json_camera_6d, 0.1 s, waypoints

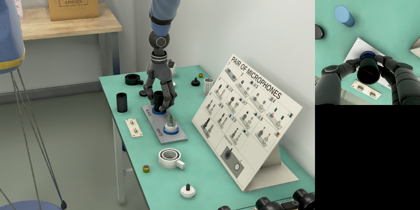R 6 -9 1527, 0 88 48, 73 33 -60, 36, tips 0 -29 177, 15 29 179, -15 29 178. Base. Camera 1576, 0 -88 -48
{"arm": {"position": [0.006, -0.009, 1.527], "rotation": [0.687, -0.347, 0.639, 0.727, 0.332, -0.601], "gripper": 0.036, "thumb": [0.000, -0.029, 0.177], "index": [0.015, 0.029, 0.179], "middle": [-0.015, 0.029, 0.178]}, "base": [0.000, 0.000, 0.000]}

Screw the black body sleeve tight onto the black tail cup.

{"arm": {"position": [0.008, -0.007, 1.528], "rotation": [0.980, -0.091, 0.178, 0.200, 0.470, -0.859], "gripper": 0.020, "thumb": [0.000, -0.020, 0.174], "index": [0.015, 0.022, 0.177], "middle": [-0.015, 0.023, 0.176]}, "base": [0.000, 0.001, -0.001]}
